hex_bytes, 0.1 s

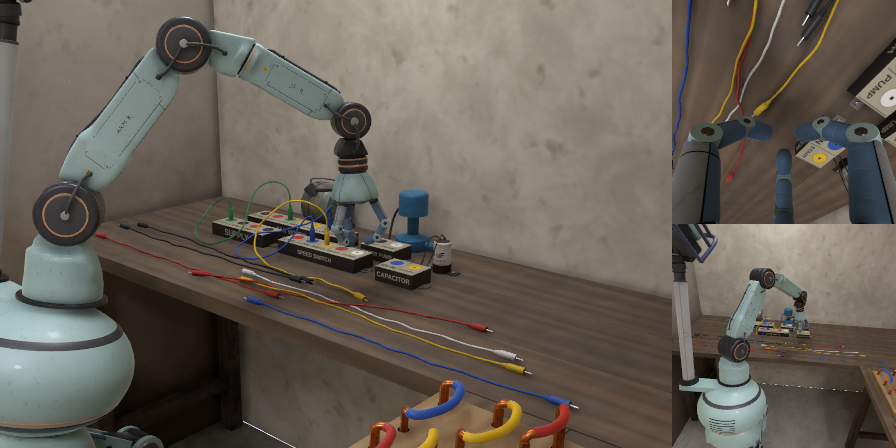R 41 459 1516, 5 100 -7, 65 2 76, 27, tips 0 -22 133, 18 11 132, -18 10 132. Base. Camera 560, 0 26 96, 100 1 0

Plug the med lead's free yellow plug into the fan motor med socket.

7867D18828047FE8EBCF3800800800800800800800800800800800800
